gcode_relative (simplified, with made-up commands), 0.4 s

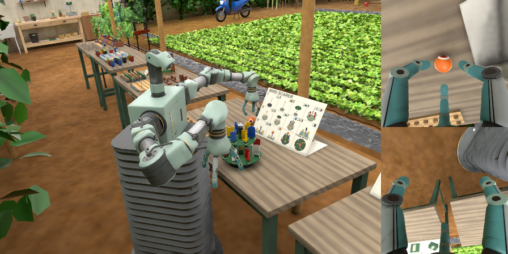R 368 -289 278, 1 0 -100, -1 100 0, 142, tips 0 -82 147, 71 41 147, -71 41 147. L 343 725 86, 0 0 -100, 84 -55 0, 63, tips 0 40 147, 34 -20 146, -34 -20 146. Base. Camera 630 -1276 942, -31 85 -42, 95 30 -9

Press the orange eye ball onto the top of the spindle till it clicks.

T2 G91 G1 X-2.5 Y0.5 Z-11.7 A-0.1 B0.0 C0.5 S63.5
